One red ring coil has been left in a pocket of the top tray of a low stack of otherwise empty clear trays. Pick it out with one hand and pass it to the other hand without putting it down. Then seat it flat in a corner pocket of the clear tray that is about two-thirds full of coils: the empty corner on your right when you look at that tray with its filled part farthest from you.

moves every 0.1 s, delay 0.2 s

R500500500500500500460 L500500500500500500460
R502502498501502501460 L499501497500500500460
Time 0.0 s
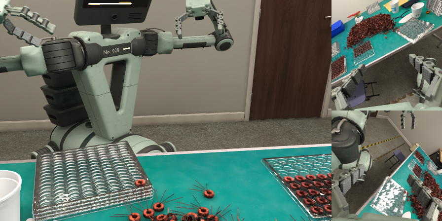C521 R420526451574556537562465429116e327552466 L525528497498562422402514513116e562545599

R506505494502505502460 L498504493501500500460
R511508489503508504500 L497507487
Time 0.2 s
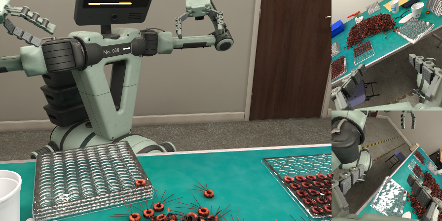C521 R420526451574557536561466428116e327551466 L525528497498562422402514513116e563545599

R515512485504512506500 L496510481502500501500
R518515482504515508461 L495513475503499501460
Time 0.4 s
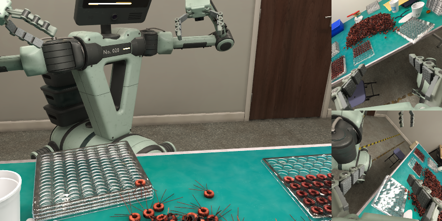C521 R422528449574558533558470424111e327550466 L525530494498563422402513513113e563545596

R518515481505516508500 L494514472503499501460
R519515481505516508500 L493515470503499501460
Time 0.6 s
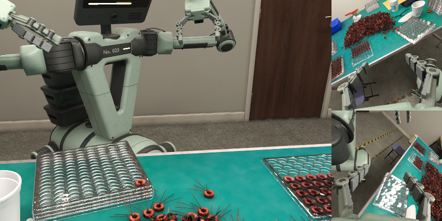C521 R426531445574562527550476417086e327546467 L524533488498565424402512513089e565545590

R519515481505516507500 L493516470503499501460
R519515481505516507500 L494516470503499501462
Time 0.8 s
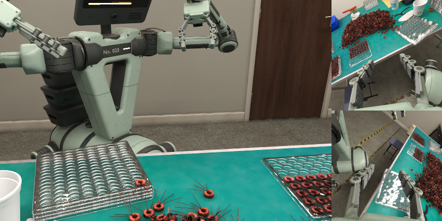C521 R431534441573565521541482411072e327542466 L522536482498567426401511513072e566544582

R518516481505515508500 L494515470503500501500
R518516481505515508500 L493515470503500501500
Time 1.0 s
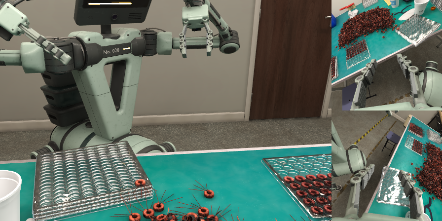C521 R435538437571569515531488406072e328538465 L521540475498569428401510513047e566545575

R519515481505516507500 L493515471503499501500
R519515481504516507500 L493515471503499501500
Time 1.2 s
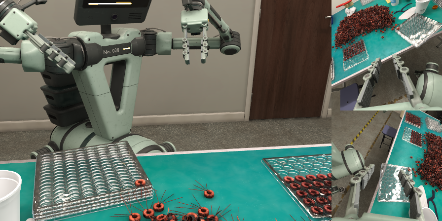C521 R439541432568573510521494402072e329533462 L519543468497571429401509513034e566545568

R519515481504516507500 L494515471503499501500
R518515481505516507500 L494515470503499500500
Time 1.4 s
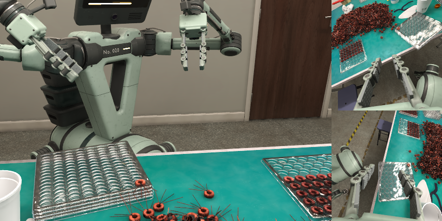C521 R443545428564577504509498400072e332528458 L517546462497573431401508512034e565545561

R518515482505516508500 L494515470502500500500
R519515481505516508500 L493515470502500501500
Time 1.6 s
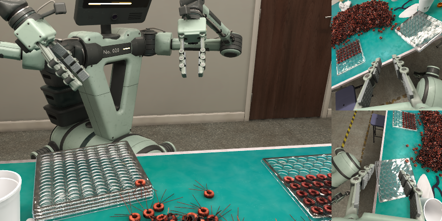C521 R447548424560580500497502400072e335523454 L516550455497575433401507512034e563545554

R519515481505516507500 L494516470503499502500
R518515481505516507500 L494515470503499501500
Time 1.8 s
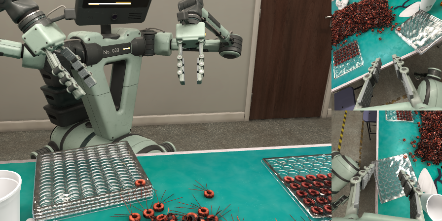C521 R452552420554584496484506401072e340520447 L515553448497576435401506512034e562546549

R518515482505515507500 L493515471503499501500
R518514483504514507500e527500469 L494514472503499501500
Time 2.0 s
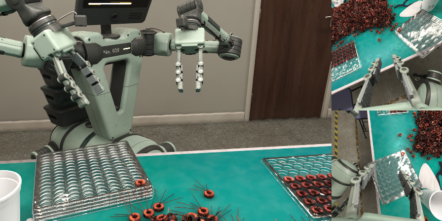C521 R456555415548587494472508404072e345517440 L513557441497578437401505511034e559546542

R516513483504514506500e526498474 L494514473502500501500
R515513484504514506500e526486482 L494513474502500501500
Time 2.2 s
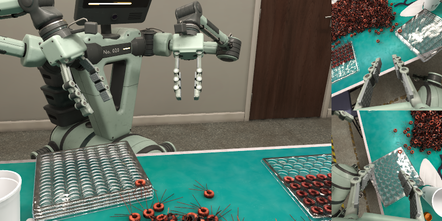C521 R460558412542590492461510408072e352517433 L512560435496579439401504511034e557547537

R517514483505514507500e530471489 L494514473502499501500
R518515482505515507500 L494515471503499501500
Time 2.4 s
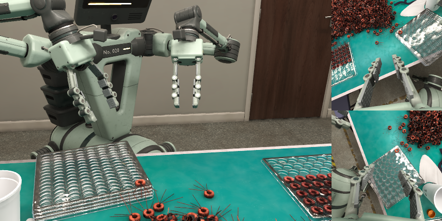C521 R463561408536593491451511414072e358514429 L510563429496581441401503511034e554547532

R518515482505515507500 L494515470503499501500
R518514482505515507500 L493514472502499500500
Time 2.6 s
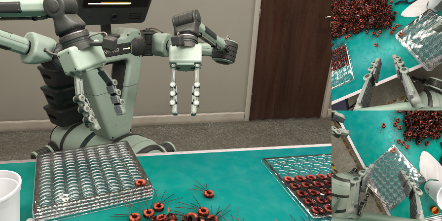C521 R467565404529595491440511421072e366505428 L509567422495582443401502510034e551547526

R519515482505515507500 L494514474502500500500
R519515482504516507500 L495511477502500501500
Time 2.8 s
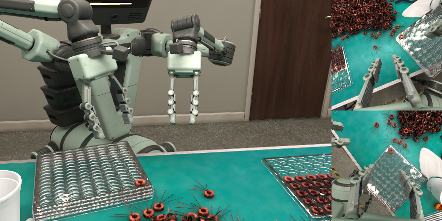C521 R471568400522597492431510428072e376498426 L508570416496583445400501510034e547547521

R518515482504516507500 L497508483
R518514482505515507500e545495491 L498505490500500500500
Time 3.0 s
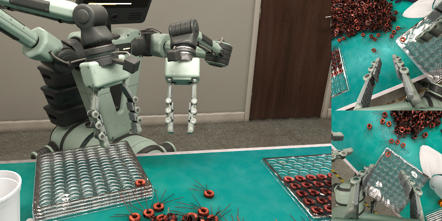C521 R476572396516599493422508438072e386493425 L506573411495585447400500510034e543548517

R518514482505515507500e541506486 L499502496
R516514484504514507500e534513485
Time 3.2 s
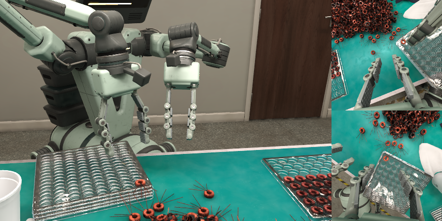C521 R480575392509600495415505448072e397492423 L506574408495585447400500510034e542548515

R512510488503510505500e525513489
R508506492502507503500e515509494
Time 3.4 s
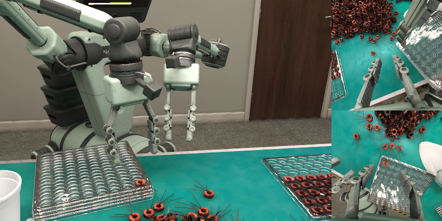C521 R483578388502600499409502458072e405495419 L506574408495585447400500510034e542548515

R504502496
hold
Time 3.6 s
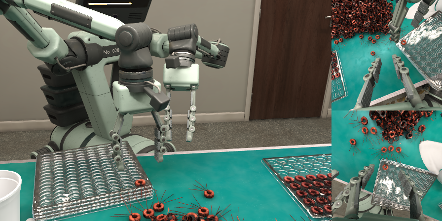C521 R485579387500600500407500463072e409497418 L506574408495585447400500510034e542548515

hold
hold
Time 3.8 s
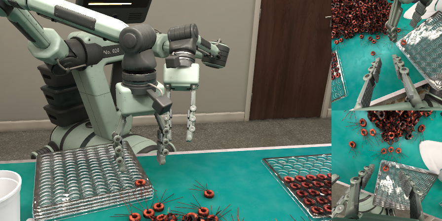C521 R486579386500600500407500464072e410497418 L506574408495585447400500510034e542548515

R501505497503500501500
R502510493507501503500
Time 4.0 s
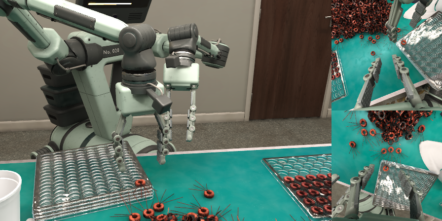C521 R486579386500600500407500463072e410497418 L506574408495585447400500510034e542548515

R504515489512501504500
R504517488514501505500
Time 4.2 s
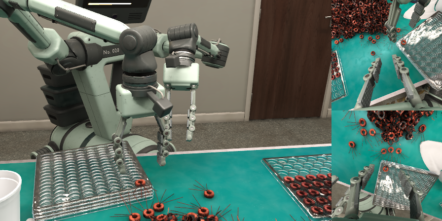C521 R486582385497600505407500464072e413500416 L506574408495585447400500510034e542548515

R503517491511501504500
R503516494506501502500
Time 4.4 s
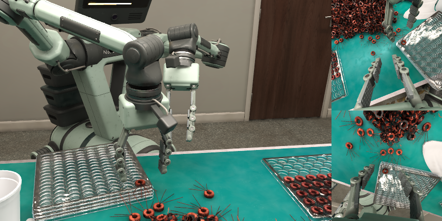C521 R487585382494598517406500465072e420505414 L506574408495585447400500510034e542548515

R501512497503500501500
R500509499501500500478
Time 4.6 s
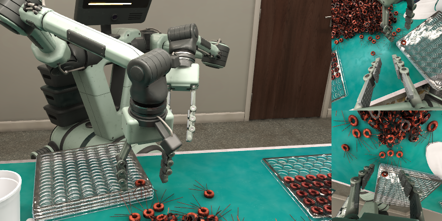C521 R488589381492597522406500465072e424508413 L506574408495585447400500510034e542548515

hold
R500501499499500500460
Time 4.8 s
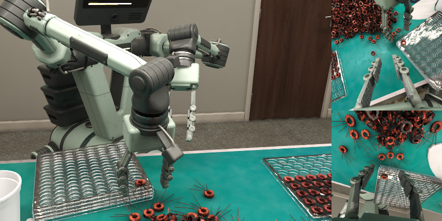C521 R488591380492597523406500465072e425510412 L506574408495585447400500510034e542548515

R501500497499500500460
R501500497500500500460
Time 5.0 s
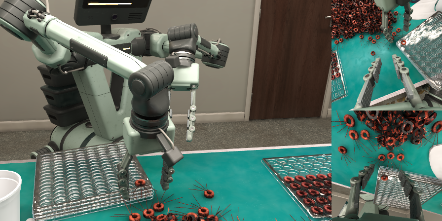C521 R488591380492597523406500465065e425510412 L506574408495585447400500510034e542548515

R501500498500500500460
R501501499500500500490
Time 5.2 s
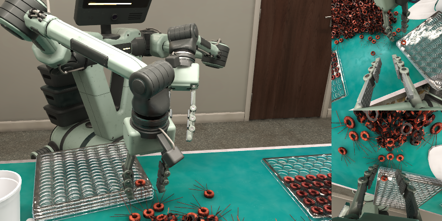C521 R488591379492597523406500465039e425510412 L506574408495585447400500510034e542548515

R500501499500500500490
R500500500500500500495
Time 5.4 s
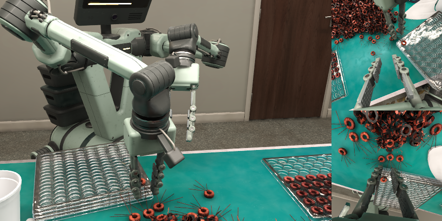C521 R488591379492597523406500465013e426510412 L506574408495585447400500510034e542548515

R500500500500500500494
R500500500500500500494
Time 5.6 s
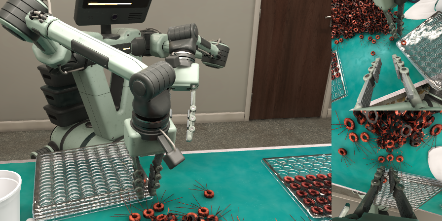C521 R488592379492597523406500465013e426510412 L506574408495585447400500510034e542548515

R500500500500500500488
hold
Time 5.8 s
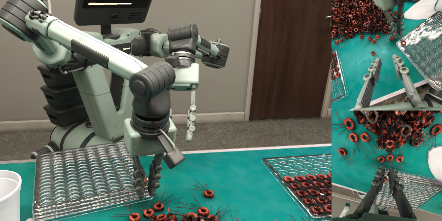C521 R488592379492597523406500465004e426510412 L506574408495585447400500510034e542548515

hold
hold
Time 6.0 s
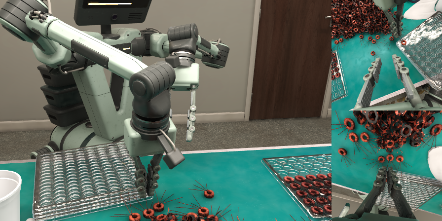C521 R488592379492597523406500465004e426510412 L506574408495585447400500510034e542548515

hold
hold
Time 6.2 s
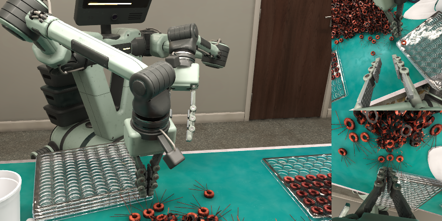C521 R488592379492597523406500465000e426510412 L506574408495585447400500510034e542548515

hold
hold
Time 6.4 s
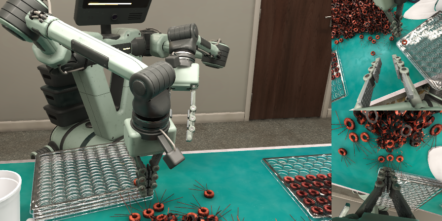C521 R488592379492597523406500465000e426510412 L506574408495585447400500510034e542548515

R500497500
R500493500
R501488500500501500500
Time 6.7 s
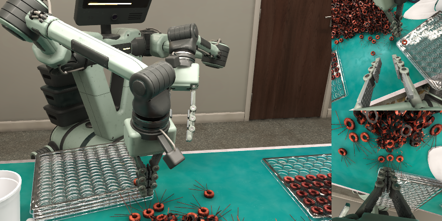C521 R488591379492597523406500465000e426510412 L506574408495585447400500510034e542548515

R502485500500503500500
R505487500500508500500
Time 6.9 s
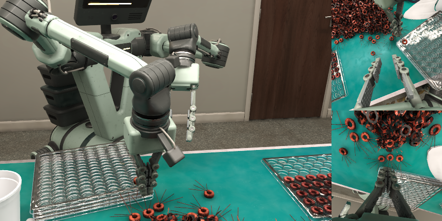C521 R488589379492597523406500466000e425509413 L506574408495585447400500510034e542548515

R508490501500512500500
R511491501500515500500
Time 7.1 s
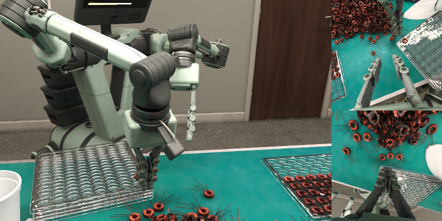C521 R489586379493597523405500469000e426508413 L506574408495585447400500510034e542548515

R512492501500517500500
R513493502500517500500
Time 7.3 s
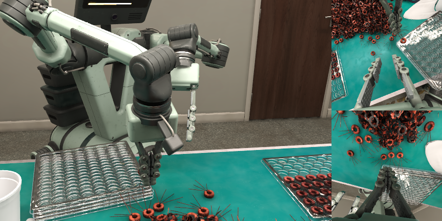C521 R491584379495597524402500479000e427507414 L506574408495585447400500510034e542548515

R514493503500516500500e503499501
R517495509500513500500e503501500
